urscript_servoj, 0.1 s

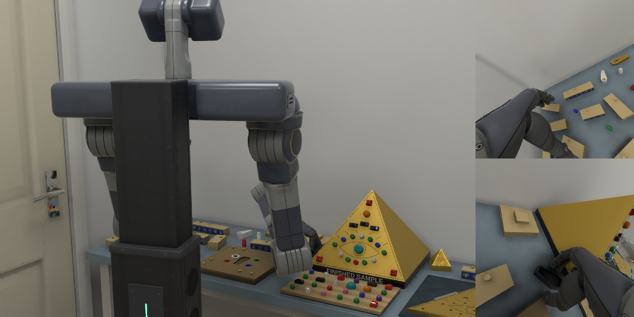R joints 10 16 -36 91 -28 -102 83, 462 -197 819, 0 0 -100, 42 -91 0, 46, tips 15 16 124, 24 77 125, 7 76 125, -10 40 66, -21 39 59. L joints 11 32 -4 107 6 -102 -4, 514 241 994, 0 0 -100, -100 0 0, 96, tips 15 12 123, 21 -106 124, 4 -106 125, -13 -107 122, -28 -104 102. Torso joints 608. Base. Camera -1164 -520 1423, 94 30 -18, 30 -95 -2
servoj([0.1771, 0.2827, -0.6226, 1.5831, -0.4924, -1.7830, 1.4525]) # right
rq_move(134) # right
set_thumb([0.015, 0.016, 0.124]) # right
set_index([0.024, 0.077, 0.125]) # right
set_middle([0.007, 0.076, 0.125]) # right
set_ring([-0.010, 0.040, 0.066]) # right
set_little([-0.021, 0.039, 0.059]) # right
servoj([0.1922, 0.5537, -0.0633, 1.8760, 0.1120, -1.7843, -0.0670]) # left
rq_move(0) # left
set_thumb([0.015, 0.012, 0.123]) # left
set_index([0.021, -0.106, 0.124]) # left
set_middle([0.004, -0.106, 0.125]) # left
set_ring([-0.013, -0.107, 0.122]) # left
set_little([-0.028, -0.104, 0.102]) # left
set_torso([0.608])
set_base([0.000, 0.000, 0.0000])

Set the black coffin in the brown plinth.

servoj([0.1796, 0.2820, -0.6204, 1.5839, -0.4911, -1.7821, 1.4505]) # right
rq_move(177) # right
set_thumb([0.015, 0.026, 0.124]) # right
set_index([0.024, 0.067, 0.125]) # right
set_middle([0.007, 0.067, 0.125]) # right
set_little([-0.021, 0.040, 0.059]) # right
set_base([0.000, 0.000, -0.0001])
